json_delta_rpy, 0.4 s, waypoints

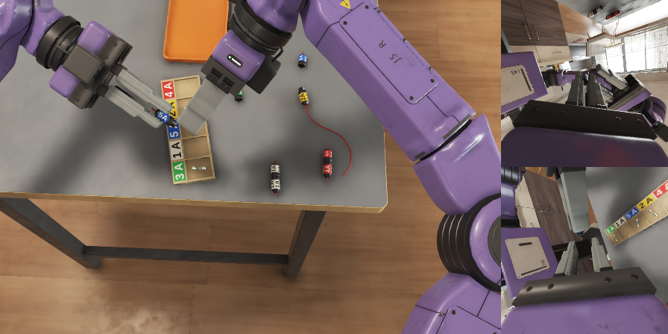R 508 -137 167, -36 61 -71, 73 -29 -62, 28. L 519 -89 163, -59 -75 -29, 65 -66 38, 11. Camera 200 -170 769, 36 -4 -93, -11 -99 0

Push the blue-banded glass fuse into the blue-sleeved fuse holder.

{"right": {"position": {"x": 42.4, "y": -10.0, "z": -57.8}, "rotation": {"roll": 18.6, "pitch": -30.9, "yaw": -8.7}}, "left": {"position": {"x": -0.2, "y": -0.4, "z": 0.1}, "rotation": {"roll": -0.1, "pitch": -0.1, "yaw": 0.0}, "grip": 0.00}}
